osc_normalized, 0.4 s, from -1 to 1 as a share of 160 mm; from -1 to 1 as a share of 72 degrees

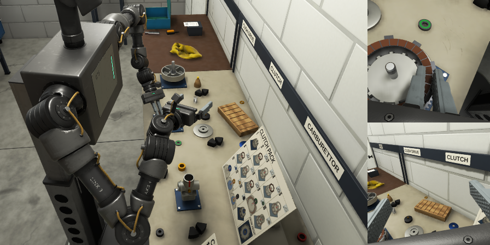R 440 27 438, 45 89 -7, 89 -44 14, 110. L 245 363 86, 44 -60 -67, -80 -60 0, 11. Base. Camera 483 -863 1105, -7 75 -65, 99 11 3

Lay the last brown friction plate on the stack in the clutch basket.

[0.000, 0.000, 0.000, 0.000, 0.000, 0.000, -1.00, -0.002, 0.004, -0.020, 0.001, -0.002, 0.000, 0.56, 0.000, 0.000, 0.000]
